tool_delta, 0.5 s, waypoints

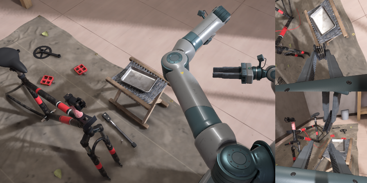R 388 1013 844, -95 22 20, 27 35 89, 45. L 241 979 933, -46 89 -2, 74 40 55, 28. Camera 1596, 1 81 58, 100 -1 0

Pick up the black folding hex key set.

R495479552496498499500 L451482486507488452473
